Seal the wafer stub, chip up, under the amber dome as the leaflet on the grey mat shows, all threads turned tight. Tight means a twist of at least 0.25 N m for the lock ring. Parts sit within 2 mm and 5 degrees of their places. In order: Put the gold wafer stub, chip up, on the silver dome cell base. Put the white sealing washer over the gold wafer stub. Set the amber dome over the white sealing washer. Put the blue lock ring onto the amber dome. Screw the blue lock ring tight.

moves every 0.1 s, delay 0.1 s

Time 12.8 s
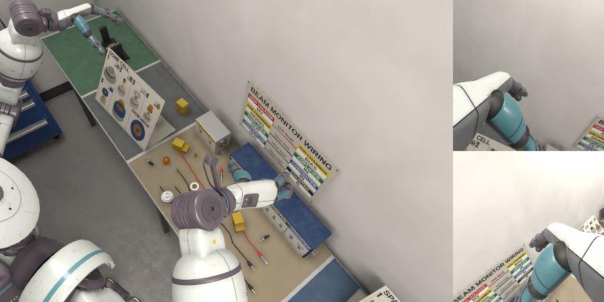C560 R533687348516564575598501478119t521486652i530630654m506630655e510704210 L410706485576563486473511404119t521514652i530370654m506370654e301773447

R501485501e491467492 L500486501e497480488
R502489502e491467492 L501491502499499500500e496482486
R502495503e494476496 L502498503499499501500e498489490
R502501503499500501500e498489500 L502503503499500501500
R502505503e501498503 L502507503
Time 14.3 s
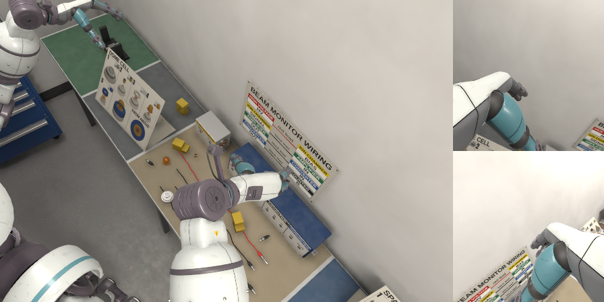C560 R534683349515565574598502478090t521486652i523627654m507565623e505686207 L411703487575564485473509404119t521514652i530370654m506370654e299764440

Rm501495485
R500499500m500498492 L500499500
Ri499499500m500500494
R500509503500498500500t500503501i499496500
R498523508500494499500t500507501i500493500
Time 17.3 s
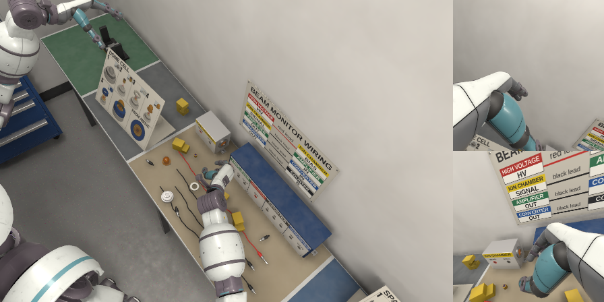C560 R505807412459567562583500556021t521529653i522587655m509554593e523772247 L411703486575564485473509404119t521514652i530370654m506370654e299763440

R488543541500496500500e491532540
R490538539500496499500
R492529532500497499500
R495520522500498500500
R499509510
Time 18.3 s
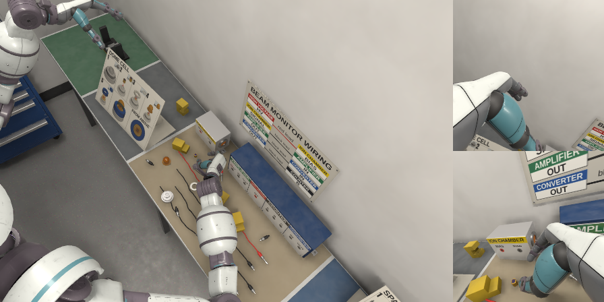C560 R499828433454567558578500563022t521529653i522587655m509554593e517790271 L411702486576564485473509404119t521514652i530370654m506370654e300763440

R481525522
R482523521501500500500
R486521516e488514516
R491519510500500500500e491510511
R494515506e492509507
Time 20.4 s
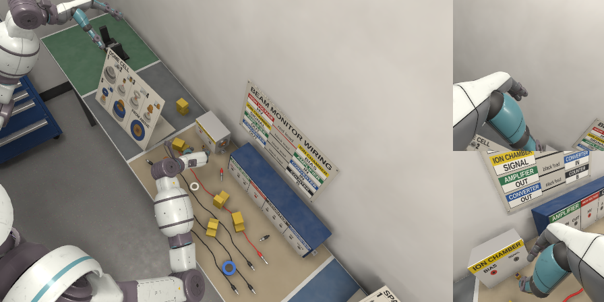C560 R490825442508566574599501488022t521529653i522587655m509554593e483823298 L411703486575564485473509404119t521514652i530370654m506370654e300763440

R478506510499534499500e446506562
R478515508499529499500e452503550
R483520505499522499500e463501535
R491514502499512499500
hold
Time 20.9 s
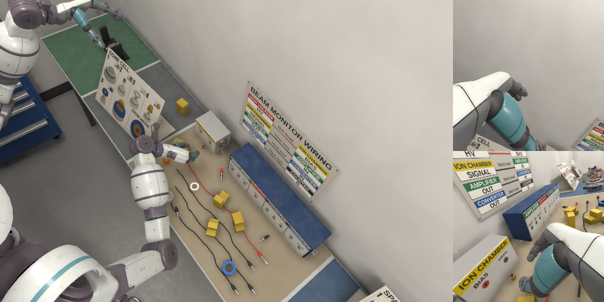C560 R483830445546566559578500438022t521529653i522587655m509554593e458827324 L411703487576564485473509404119t521514652i530370654m506370654e300763440

hold
R500500500
R501501502
R510506510
R520512519499501501500
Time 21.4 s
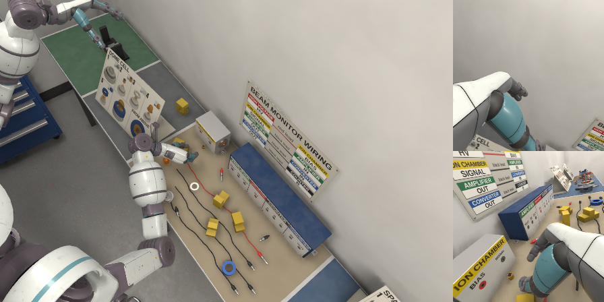C560 R483832445549566557576500435022t521529653i522587655m509554593e456827326 L411702486576564485473509404119t521514652i530370654m506370654e300763440

R525515523
R524516522e504490514
R518517516
R512516511
R506515507
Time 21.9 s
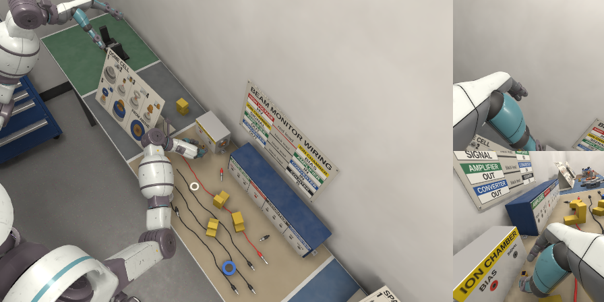C560 R494840455549568555575499434022t521529653i522587655m509554593e457822333 L411703487576564485473509404119t521514652i530370654m506370654e300763440

R504513505
R502508503
R501503501
hold
hold
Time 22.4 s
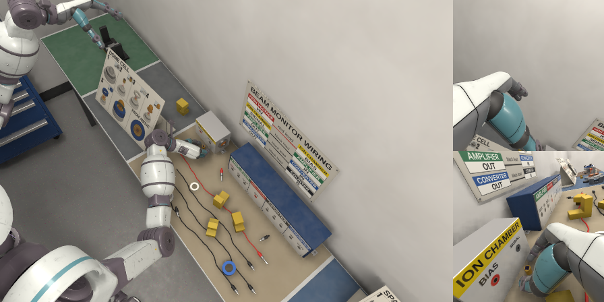C560 R496845458549567556575500434021t522529653i522587655m509554593e456822334 L411702486576564485473509404119t521514652i530370654m506370654e299763440

Rt499501500i500499500
Rt499504500i500496500
hold
Rt499504500i500496500
Rt499505500i501496500
Ri501496500
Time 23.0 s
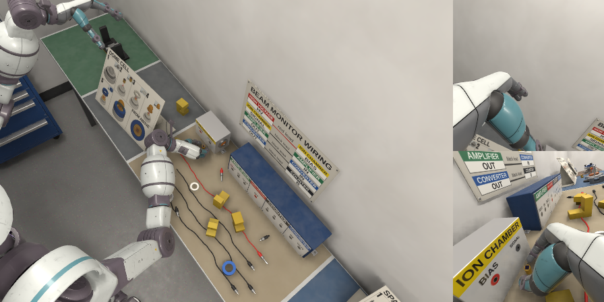C560 R496845458548567556576500435018t523531653i523584655m509554593e456822334 L411703486576564485473509404119t521514652i530370654m506370654e299763440

Rt498506499i500496500
Rt498506499i500496500
Ri500496500
Rt498505500i500496500
Rt498505500i500496500
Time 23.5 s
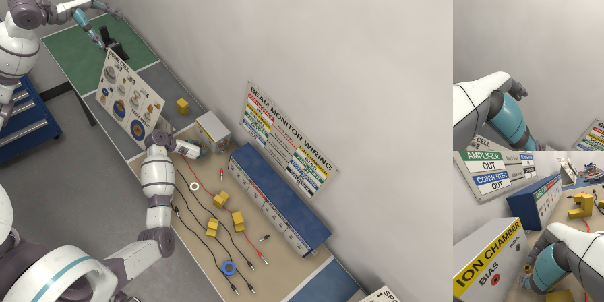C560 R496845458548567556576500435011t523534653i523578655m509554593e456822334 L411703486576564485473509404119t521514652i530370654m506370654e299763440

Rt498506499i500496500
Rt498507499i500496500
Rt498507499i501495500
Ri501495500
Rt498503499i500497499
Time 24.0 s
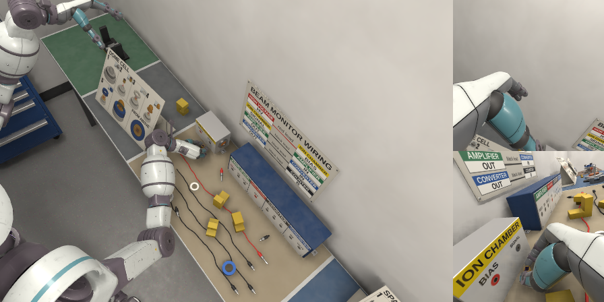C560 R496845458548567556576500435005t523538654i524572655m508554593e456822334 L411703486576564485473509404119t521514652i530370654m506370654e299763440

Rt499508497i501494497m500500497
Rt499512496i501490496m500499496
R500500499t499513496
R498491495m500500496
R495481490500498500500t499510498i501492498m500500496
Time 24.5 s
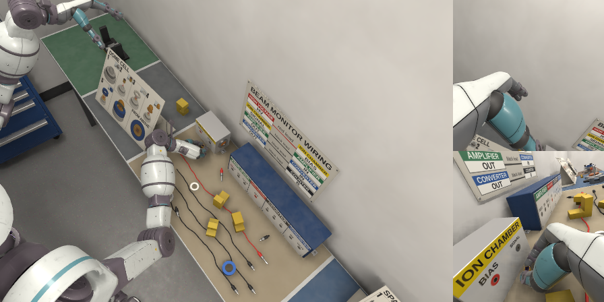C560 R496845458548567556576500434002t523540653i524571654m509554590e456822334 L411703486576564485473509404119t521514652i530370654m506370654e300763440

R492476478500490500500t501505499i501495498m500500496e520509469
R490478465500482501500m500500496
R491484454500474501500t502506499i501493498m500500496e525522425
R493487449501469500500t501508498i501492498m500500496
R492490447501468500500t501509497i501491497m500500497
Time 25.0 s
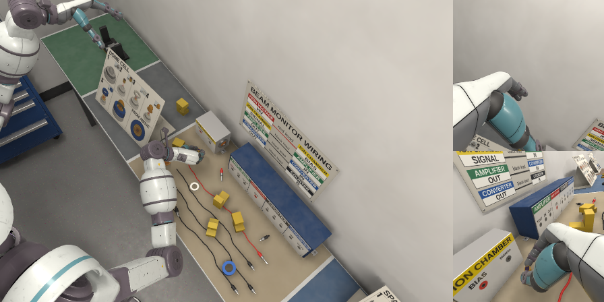C560 R491834444532568566589501455003t522540653i524572654m509554583e466829312 L411703487576564485473509404119t521514652i530370654m506370654e300763440

R491492449501469500500t502511497i502489497m500501497e532497410
R490495450501469501500i502489496e512500410
R489497449501468501500m500501498e499500411
R488498447501467501500m500501499e500491412
R486500447501466501500e509478416
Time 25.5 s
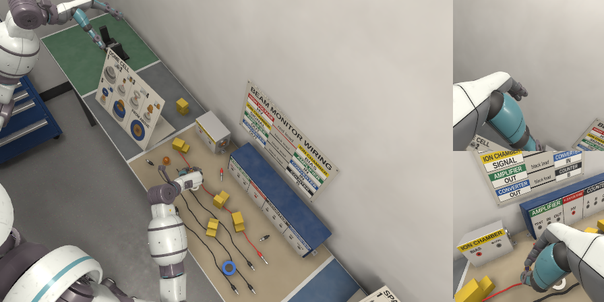C560 R484831416491568573599501512002t522540653i525571655m509555579e477830265 L411703487576564485473509404119t521514652i530370654m506370654e300763440

R484503449501466501500e516468423
R482508451501466501500e523459433
R483508459502471501500e531452448
R486506470502478501500e537450466
R491504482501486501500e530462483
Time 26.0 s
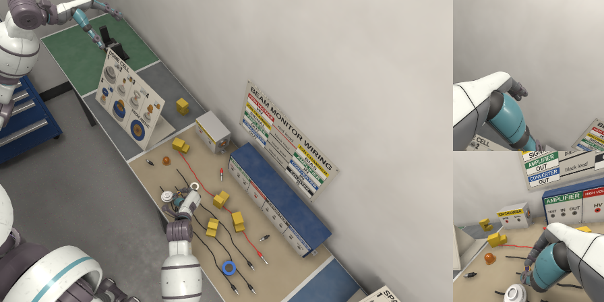C560 R472833389451568555575500566003t523540653i525571654m509556579e486813227 L411702486576564485473509404119t521514652i530370654m506370654e300763440

R497503493500493501500e515481494
R500501499t502509498i501492498
Rt502508498i501493498
Rt502504499i500497499
R501500500500500501500i500496499m500500501
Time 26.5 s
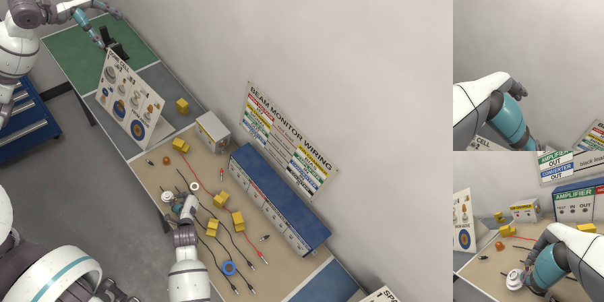C560 R469834384444567548565500576003t523540653i524572655m509556579e493803223 L411703487576564485473509404119t521514652i530370654m506370654e299763440

R499500501m500500502
R490500507
R481500514
R478500516
R480500514
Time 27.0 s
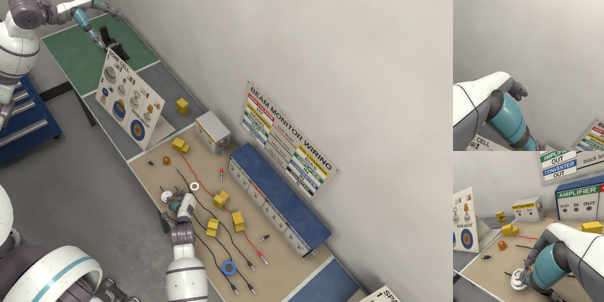C560 R465834387443567548565501576004t524540653i524572655m509556580e491807226 L411703486576564485473509404119t521514652i530370654m506370654e300763440

R488503508
R497505503
R501507500
R501507499
R500507499
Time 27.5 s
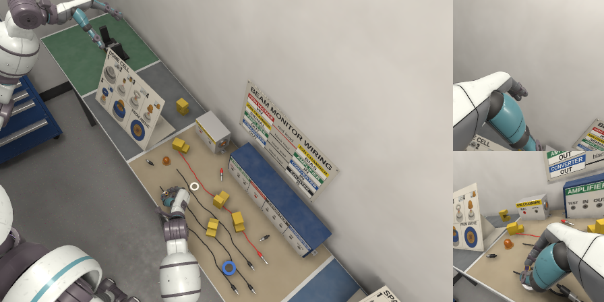C560 R460836391444567548565501576004t524540653i524572655m509556581e487814231 L411702486576564485473509404119t521514652i530370654m506370654e299763440

R499506500
Rt499505499i501493498
R500502500t499504499i501494498
Rt499506499i501493498
Rt499507498i501492497m500500499
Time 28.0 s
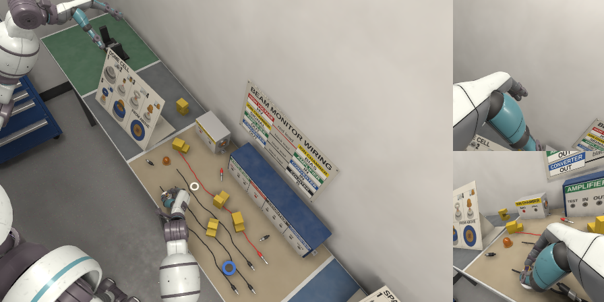C560 R460838391444567549566501576004t524540653i524572655m509556581e486814230 L411703486576564485473509404119t521514652i530370654m506370654e299763440

Rt499508498i501493498
Rt499500500i500503501m500499500
Rt498486503i497525504m500499503
Rt498466503i498538503m500500505
Rt497452499i498544499m500499510
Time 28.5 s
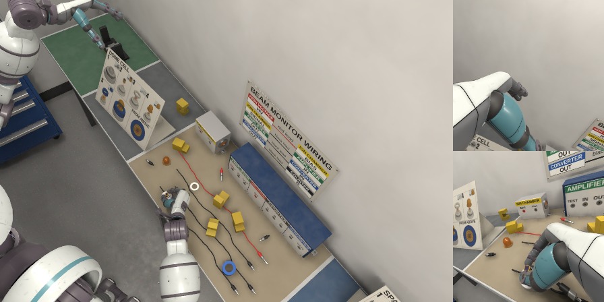C560 R460838391443567548566501576009t524537654i524578657m509555581e486814230 L411703486576564485473509404119t521514652i530370654m506370654e299763440

Rt499461496i500529496
Rt499477495i500520495m500500507
Ri500513496
hold
Rm500500501
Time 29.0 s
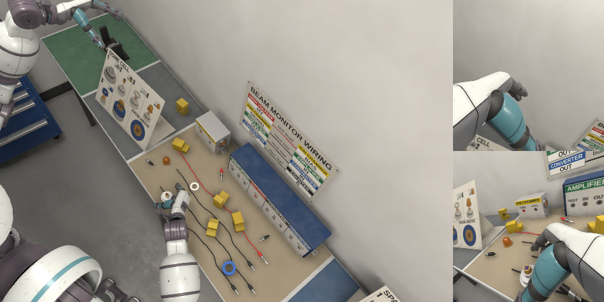C560 R460839391444567548566501576081t521488652i522623655m509554592e486814230 L411702486576564485473509404119t521514652i530370654m506370654e299763440

hold
hold
hold
R502493498t500509502i499496501
R505486496t500513502i499493501
R508479494500500499500t501515501i500490500
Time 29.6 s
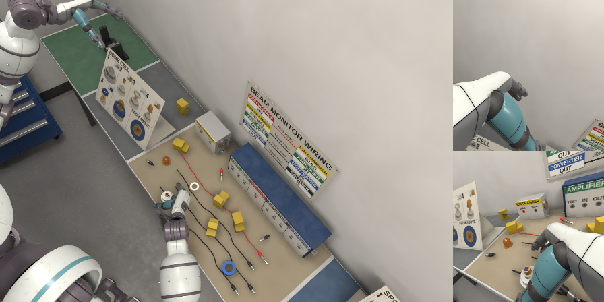C560 R461836391444567548566501576077t521491653i521622655m509554593e486814230 L411703486576564485473509404119t521514652i530370654m506370654e299763440

R510475494498499498500t500512500i500493499
R513474498494498493500t500510500i500496498
R515477503490496488500t500509500i500496499
R515483508488495486500t500510496i500493500
R515489512487495484500t501511488i500490496
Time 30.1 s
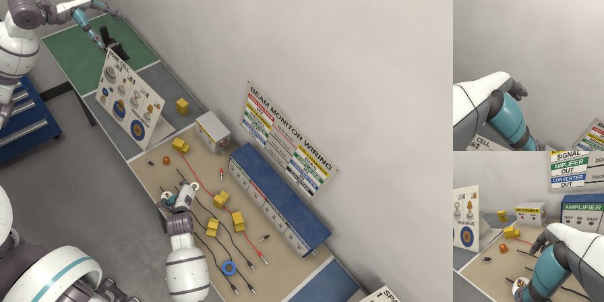C560 R468825389452578539563500578053t522509653i521610655m509554593e497805234 L411702486576564485473509404119t521514652i530370654m506370654e299763440

R518493515487495483500t502510484i501489490
R521496518487496483500t502507485i502490485
R523501519487496483500t502504490
R523505520488495483500i502497492
R523506518489495483500t500502498i500500502
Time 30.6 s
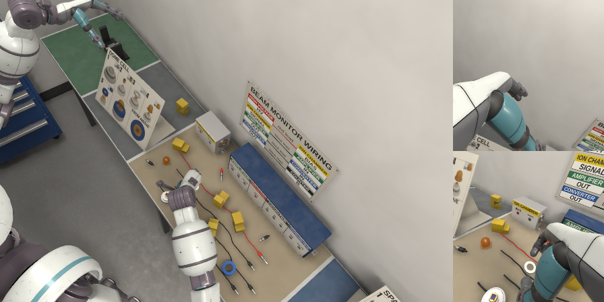C560 R480824397477596515556500583031t524523634i523595640m509554593e508802257 L411703486575564485473509404119t521514652i530370654m506370654e299763440

R521506516490496485500t500504499i500498503m500500498
R516505512492497488500t499499502i500500499m499500500
R511504508495498491500t500501502i501497496m500500499
R506503504t500503501i501495496m500500497
Rt501506499i501493498m501500496
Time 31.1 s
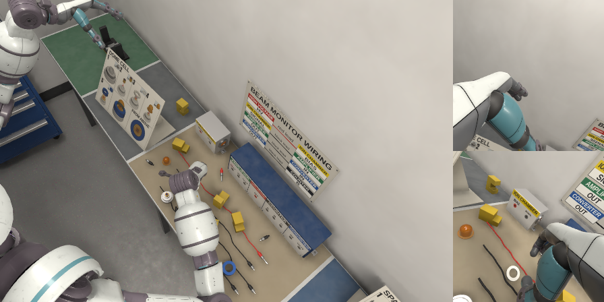C560 R490827403499600500551501586028t524525635i524592638m508554592e510800273 L411703487576564485473509404119t521514652i530370654m506370654e299763440

Rt500505499i500495499m500500496
Rt500503498i500497497m500500496
Rt500494499i500506498m500500505
hold
hold
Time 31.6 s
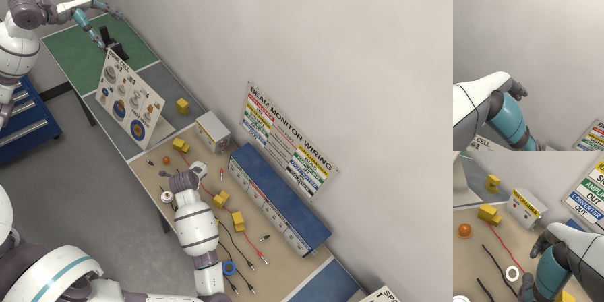C560 R490827403499600500551500586024t524527633i525589635m509554590e510800273 L411703486576564485473509404119t521514652i530370654m506370654e299763440

R499513502e499502500
R498528504499500499500
R498535505
R498532505
R499528502
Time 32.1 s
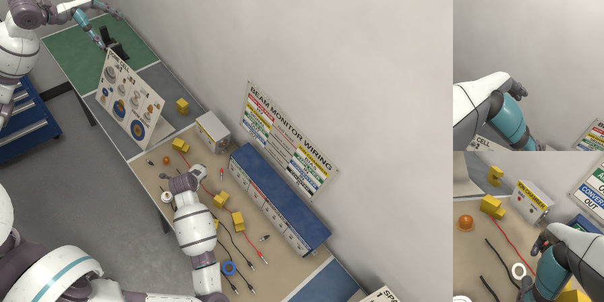C560 R490839405500600499551501586030t524524633i525593635m509554593e508803273 L411703486576564485473509404119t521514652i530370654m506370654e300763440

R500523500
R500517500
R499514500
R500509500
hold
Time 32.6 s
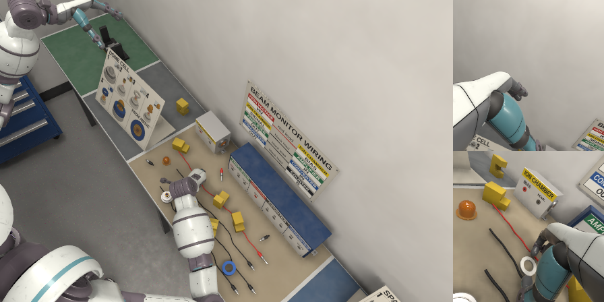C560 R489849406500600499551501586030t524524633i525593635m509554593e505807272 L411702486576564485473509404119t521514652i530370654m506370654e300763440

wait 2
R499500500t500502500i500498500
R498500501t500505501i500495501
Rt500505500
Rt500504500i500495500
Rt500503500i501495500
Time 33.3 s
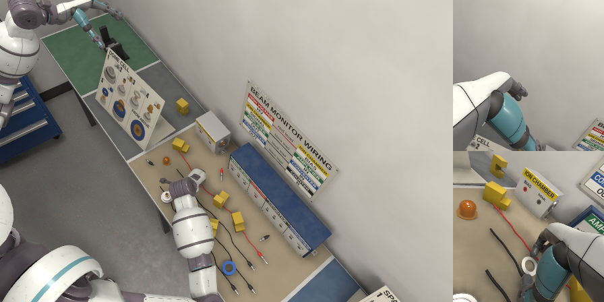C560 R489849406500600500551500586024t524527633i525589635m509554593e505807272 L411703486576564485473509404119t521514652i530370654m506370654e300763440

Ri501495500
Rt500502500i501495500
Rt500499500i500499500
Rt500501499i500498499m500500498
Rt500502499m500499496
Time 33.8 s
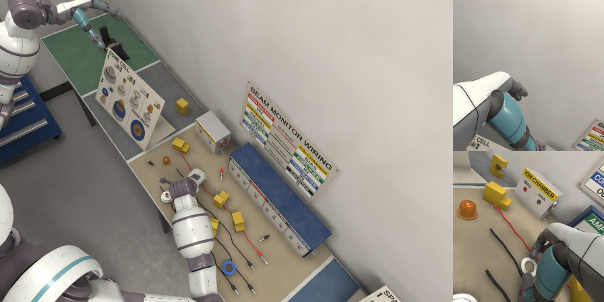C560 R489849406500600499551500586020t524529634i526584636m509554593e505807272 L411703486576564485473509404119t521514652i530370654m506370654e300763440

Rt500504499i500496499
R500499500t500504499m500500496
R500497500t500504499i501495499m500500496
R500495500t501505498m500500496
R500493500i501494498m500500496
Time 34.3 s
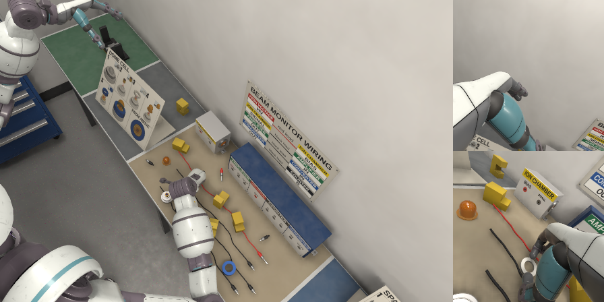C560 R489849406500600499551500586019t524530634i525584635m509554587e505807272 L411703486576564485473509404119t521514652i530370654m506370654e300763440

R500489500500499500500t500506498m500500496
R498480499500497500500e508490502
R493472497500493500500i501493497m500500496e512486501
R481469492500483500500e515481494
R468474486500472500500
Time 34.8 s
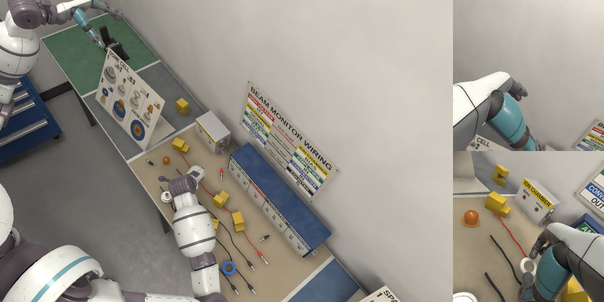C560 R487840405500600500547500588018t525531634i525584636m509554582e508803272 L411702486576564485473509404119t521514652i530370654m506370654e300763440

R458484479500467501500m500502498
R454496475500467501500
R461504478500472501500
R472507484499479502500
R485506491499489502500
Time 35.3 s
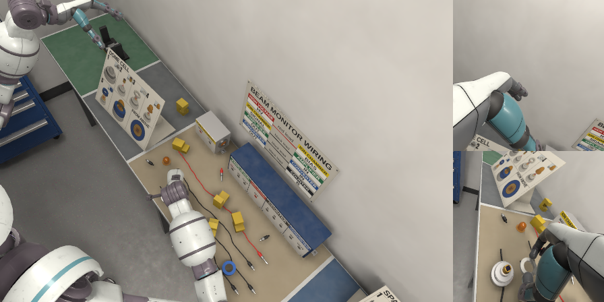C560 R467833395502600500494500600019t525531634i525584636m509556578e514794265 L411703486576564485473509404119t521514652i530370654m506370654e300763440

hold
hold
hold
R494502500501500506500
R489504499503500510500
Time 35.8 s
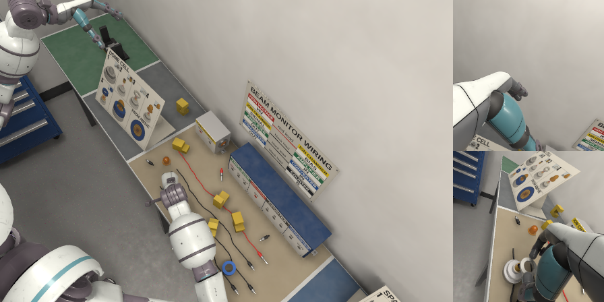C560 R463835392501600500484500599019t525531634i525584636m509556578e515793264 L411703486576564485473509404119t521514652i530370654m506370654e300763440

R492509498
R498512499501500502500
R500515500
R500515501
R499512500
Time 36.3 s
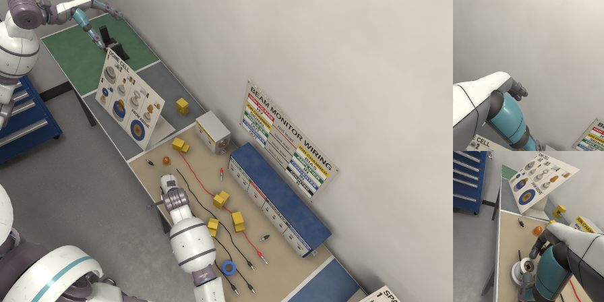C560 R460840392492600502484496599019t525531634i525584636m509556578e513795260 L411702486576564485473509404119t521514652i530370654m506370654e300763440

R500510500
R500509500
hold
hold
hold
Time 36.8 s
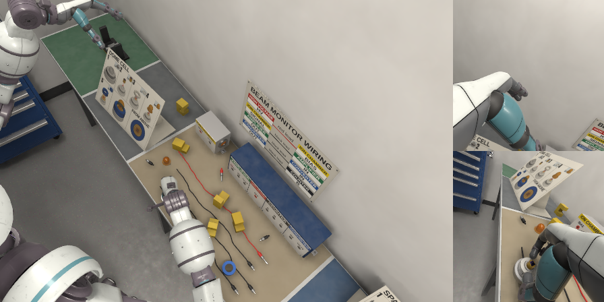C560 R459844392492600503484496599019t525531634i526584635m509556578e512797259 L411702486576564485473509404119t521514652i530370654m506370654e299763440

Lm500501500
Li497500500m500518500
Li494500500m500549485
Li493500499m502567457
Li495500499m503554443
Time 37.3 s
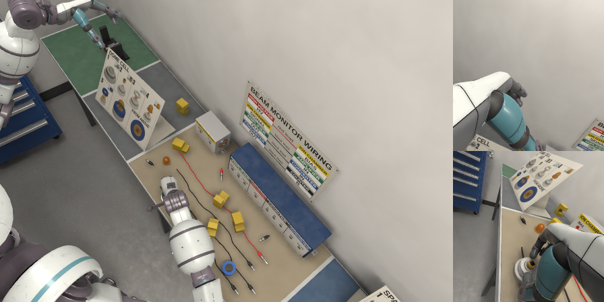C560 R459844392491600503484496599019t525531634i526584635m509556578e512797259 L411703486576564485473509404105t521514652i526371653m506406647e299763440

Lm503526456
Lm501507479
Lm500501493
hold
hold
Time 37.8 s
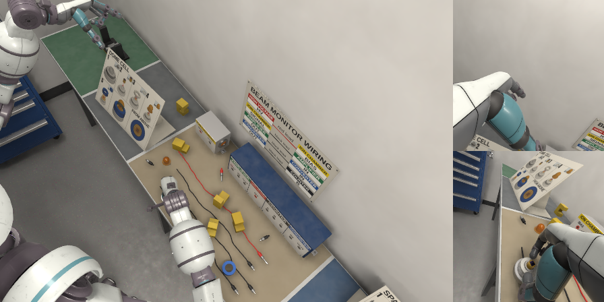C560 R459844392491600503484496599019t525531634i526584635m509556578e512797259 L411703486576564485473509404085t521514652i522371653m508445593e299763440

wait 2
R500502500t500505498i501494499 L506512492498493500500t500499500i499505501
R500501500t500502499i500497499 L513525483496485500500t500496501i499511502
Rt500499500i500501500 L519537475495481500500t500493501i500514502
L521543470495481500500t500491501i500513501
Ri500501500 L522548469496486501500t500490500i500512500
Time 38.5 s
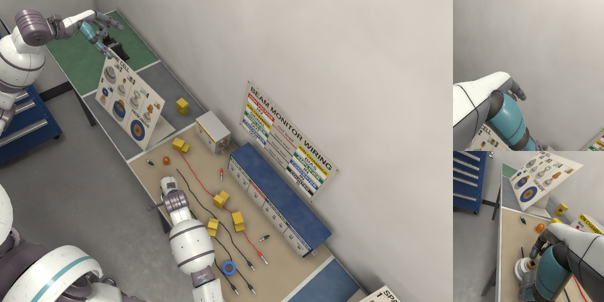C560 R459844392491600503484496599019t525531634i525584635m509556578e512797259 L415712480578563496492504400076t522510653i521381654m508445593e300769438

R501499500t500498500i500501500 L521549470498492501500t500489500i500511500
R501488500t500497500i500502500 L520550470499496501500t500489500i500511500
R502475499t500494500i499506500m500499502 L518550470t500489500i500511500
R508467496t499493504i498509504m500499507 L518549471t500489500i500505500
R515467491t499495503 L518550471499500500500t500489500i500505500e500529482
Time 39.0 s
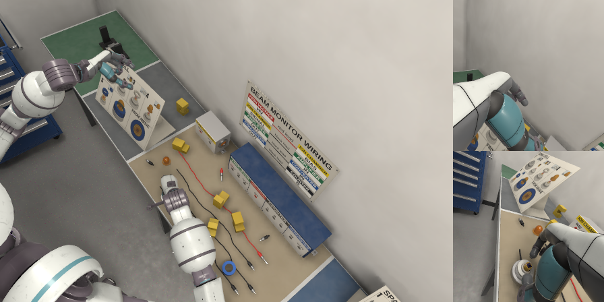C560 R460838392492600503484496599025t524527633i525587635m509556579e513795260 L426738464578563506507501400051t522493653i521399655m508445593e303785432

R527472483m500500507 L516551472t500495500i500501500e497528481
R537477476m500500507 L514552474t500496500i501508499m500500499e495529479
R542481473m500500506 L511554476t499500500i500501500m500501500e493530476
R541483474m500499505 L509555478t500497500i500501500m500500501e490528474
R535486479 L505556481i500501500m500500501e486526473
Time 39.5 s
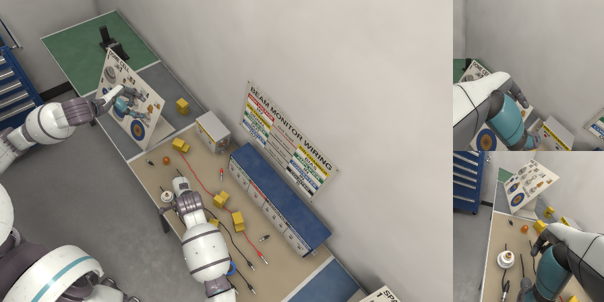C560 R476824382492600503484496599033t524522636i524594639m509555590e521777247 L434766450578563506507500400037t522484653i522407654m508446592e301801420

R527491485m500500501 L503558483t501489499i501511499m500500497e484525472
R515496492 L501559485t500499500i500499500m500500499e482523471
R505498498500500500500 L500558486t500498500i500499500e482521470
L498558487t499502501i499493501m500500502e481519470
L497558488e481517470
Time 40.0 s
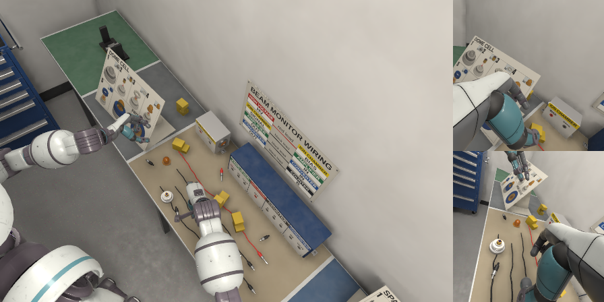C560 R487819375492600503484496599032t524522636i524594639m509554593e523765238 L436797440578563506507500400032t522479653i522408654m508446592e292814405

L495558489e481514471
L494555490e483512473
L495547492e487510477
L496534495e491507483
R500500500 L498517498
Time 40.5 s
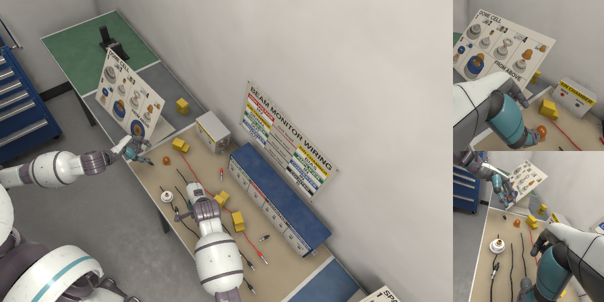C560 R487819375492600502484496599032t524522636i524594639m509554593e523766238 L434827435578563506507500400034t521479654i522405655m509446593e283822390

L499507499
hold
L500500500
L502501500
L513506502500500501500
